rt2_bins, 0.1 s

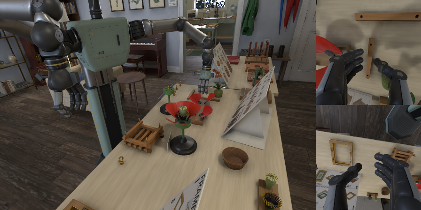R 524 -367 322, 1 0 -100, -59 81 0, 30, tips 0 -25 145, 23 23 147, 0 23 147, -23 23 147. L 436 498 63, 5 -16 -98, -34 92 -17, 24, tips 0 22 144, 23 -20 146, 0 -20 147, -23 -20 146. Base. Camera 1126 -487 607, -68 55 -48, 66 75 -7

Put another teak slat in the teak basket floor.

0 128 128 128 128 128 128 195 128 128 128 128 128 128 128 128 128 128 128 128 128 128 125 128 128 128 205 128 128 128 128 128 128 128 128 128 128 128 128 128 128 128
